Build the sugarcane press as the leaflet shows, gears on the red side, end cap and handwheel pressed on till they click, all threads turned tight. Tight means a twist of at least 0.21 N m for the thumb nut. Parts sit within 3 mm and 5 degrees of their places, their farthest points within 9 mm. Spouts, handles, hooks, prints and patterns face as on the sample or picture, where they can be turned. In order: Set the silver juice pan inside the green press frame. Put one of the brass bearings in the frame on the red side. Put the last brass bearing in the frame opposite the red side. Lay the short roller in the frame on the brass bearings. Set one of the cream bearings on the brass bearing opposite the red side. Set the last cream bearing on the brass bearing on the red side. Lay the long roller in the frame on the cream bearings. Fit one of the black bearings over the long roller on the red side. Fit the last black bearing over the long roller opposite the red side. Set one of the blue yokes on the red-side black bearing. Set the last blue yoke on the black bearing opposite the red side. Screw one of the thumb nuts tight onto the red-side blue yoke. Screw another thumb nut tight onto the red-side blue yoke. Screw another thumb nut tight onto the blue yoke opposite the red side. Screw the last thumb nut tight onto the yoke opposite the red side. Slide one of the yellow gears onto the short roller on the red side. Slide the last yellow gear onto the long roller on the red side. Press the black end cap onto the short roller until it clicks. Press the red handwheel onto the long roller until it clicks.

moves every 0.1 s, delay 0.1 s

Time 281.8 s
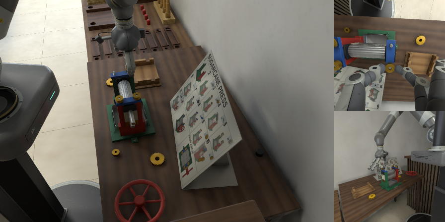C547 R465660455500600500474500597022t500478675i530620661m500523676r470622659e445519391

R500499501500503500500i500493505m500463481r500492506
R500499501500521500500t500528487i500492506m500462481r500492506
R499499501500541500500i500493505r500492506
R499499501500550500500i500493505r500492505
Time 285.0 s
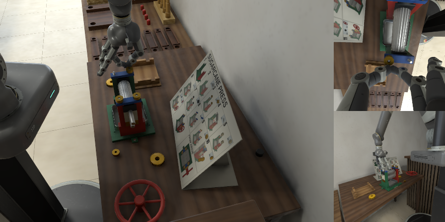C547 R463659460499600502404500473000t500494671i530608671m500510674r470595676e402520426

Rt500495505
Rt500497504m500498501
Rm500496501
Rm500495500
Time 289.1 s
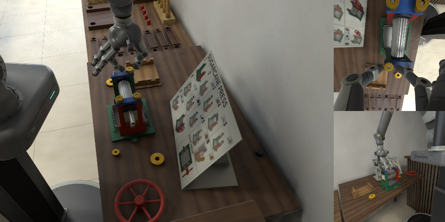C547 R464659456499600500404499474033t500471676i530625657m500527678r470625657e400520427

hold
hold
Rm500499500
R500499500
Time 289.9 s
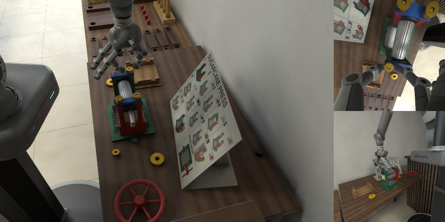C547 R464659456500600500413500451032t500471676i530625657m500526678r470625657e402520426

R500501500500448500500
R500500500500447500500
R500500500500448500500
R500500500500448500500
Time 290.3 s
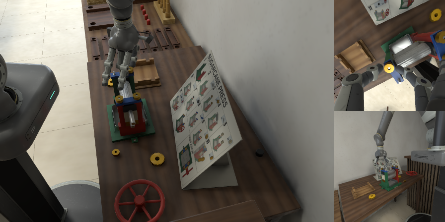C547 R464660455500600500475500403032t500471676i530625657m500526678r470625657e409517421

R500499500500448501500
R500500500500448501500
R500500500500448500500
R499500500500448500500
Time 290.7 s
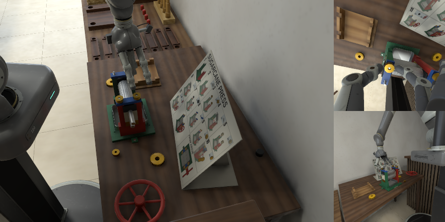C547 R465660456500600500552500415032t500471676i530625657m500526678r470625657e416515415

R499500499500448500500
R500500499500448500500
R500500500500448501500
R500499500500449501500
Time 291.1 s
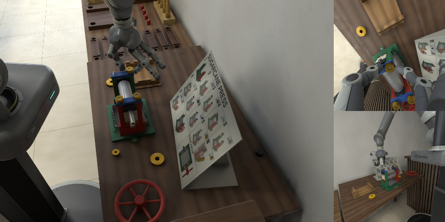C547 R464660455501600500595499469032t500471676i530625657m500526678r470625657e421514410

R501499500500449500500
R500500500500448500500
R500500499500448500500
R500500499500448501500
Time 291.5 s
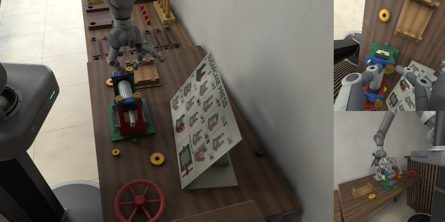C547 R464660456500600500584500555032t500471676i530625657m500526678r470625657e427514406

R500500500500448501500
R500500500500448500500
R500500500500448500500
R500500499500448500500
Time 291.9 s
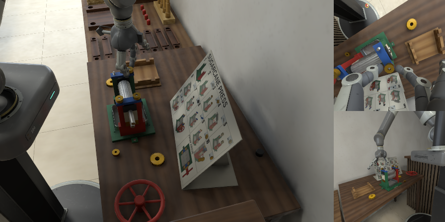C547 R464660456500600500518500598032t500471676i530625657m500526678r470625657e433515401

R500500499500448500500
R500500500500449500500
R500500500500448500500
R500500500500448500500
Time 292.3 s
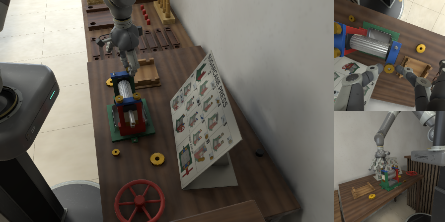C547 R464660456500600500442500582032t500471676i530625657m500526678r470625657e438516397

R500500500500448501500e511504492
R500500500500448500500
R500500500500452500500
R500500500500470500500
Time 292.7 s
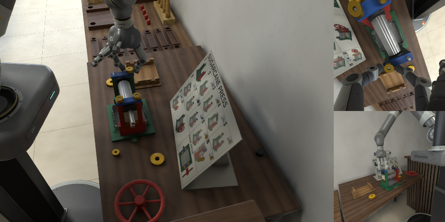C547 R464660456500600500403500525032t500471676i530625657m500526678r470625657e443517393

R500500500500490500500
hold
hold
Rt500504500m500496500
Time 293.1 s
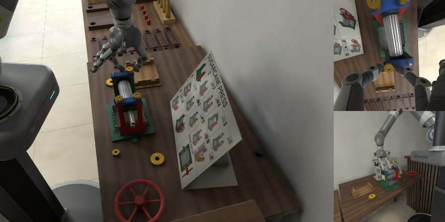C547 R464660456500600500400500498032t500471676i530625657m500526678r470625657e445518391

Rt500505500
R500500500m500496500
Rt500499500m500496500
Rt500499500m500496500
Rt500506498i500499501m500492497r500499501
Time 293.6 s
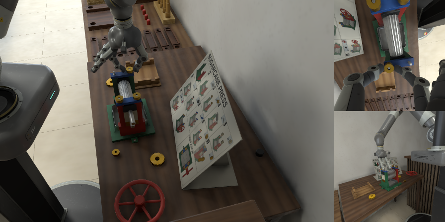C547 R464660456500600500400500499026t500473676i530625657m500522678r470625657e445518391

Rt500519493i500495505m500477490r500494505
Rt500529488i500493506m500463481r500493506
Rt500530487i500493506m500461479r500492506
Ri500492506m500460478r500492506
Ri500492506r500492506
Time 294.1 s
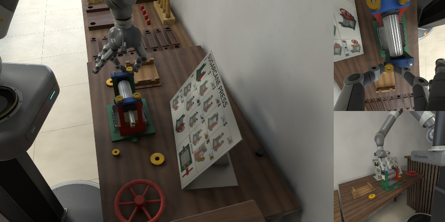C547 R464660456500600500400500499021t500476675i530619662m500520677r470618662e445518391

Ri500492506r500492505
Ri500492505r500492505
Ri500492505r500492505
Ri500493504r500492505
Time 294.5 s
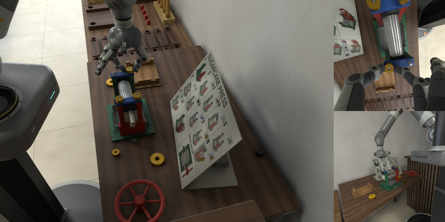C547 R464660456500600500400500499021t500476675i530610669m500520677r470609669e445518391

R500499500500504500500i500493504r500492505
R500499500500522500500i500494503r500491504
R499499500500541500500
R499499499500550500500i500496502r500495502
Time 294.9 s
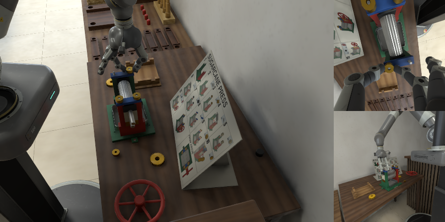C547 R465660456500600500401500513020t500476675i530601674m500520677r470599674e445518392

R499499498500552500500i500496502m500461479
R500499500500552500500
R500499500499553500500
R503499503500553499500
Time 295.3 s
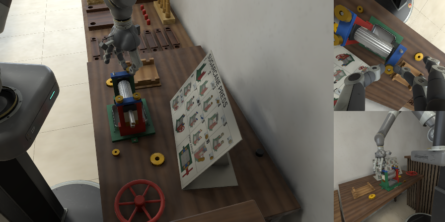C547 R463660455499600500438499578018t500478675i530597676m500519677r470594676e439516396

R505499503500553499500
R508499502500552499500
R511499501500552499500
R511499499500553499500
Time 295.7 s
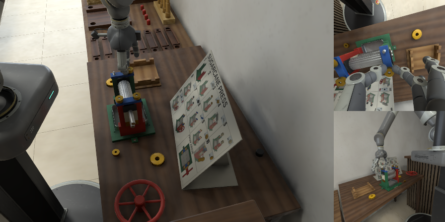C547 R461660456499600500512501599011t500482674i530596676m500516676r470594676e433515401

R513499496500553498500t500518491i500499500
R514499493500553498500
R514499490500553499500t500518493i500499500m500467480
R512499486499553500500m500469481
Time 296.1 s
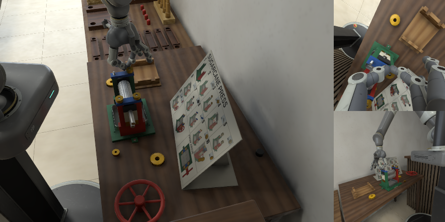C547 R461660459500600500579500562000t500493669i530595676m500507674r470594676e428514406

R511501484499553500500m500472483
R510504483498554500500t500516493m500471482
R508504481498554500500t500518492m500471481
R507504479498543500500t500495505i500530481m500503504r500530481
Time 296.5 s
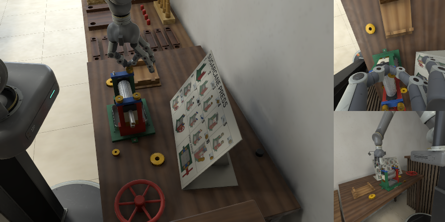C547 R463659461500600502599501488000t500490671i530595676m500504674r470594676e423514409

R505504478497522500500t500495505
Ri500524483
Rt500501501m500506503r500509493
Rt500505500
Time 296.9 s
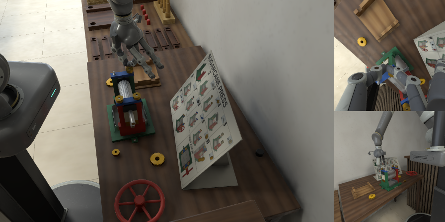C547 R465659461501600502587500451000t500481676i530623659m500499674r470622659e420514410

Rt500506499m500510504
R499499495500500500500m500511504
hold
Rt500506498
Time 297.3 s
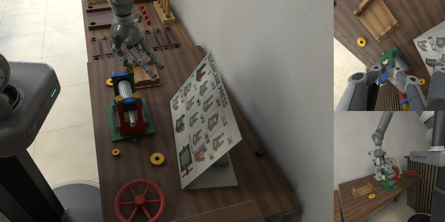C547 R465659461501600503587501450000t500481677i530621661m500500675r470625657e420514410

R500503495t500505499
Rm500508503
hold
Rt500505499
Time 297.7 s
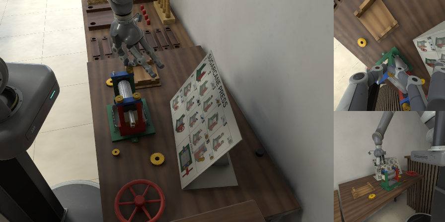C547 R465658461501600503587501450000t500483677i530621661m500503675r470625657e420514411

Rt500502498i500503497m500505501r500499501
Ri500500499m500504501r500496503
Rt500502498i500499501r500494505
hold
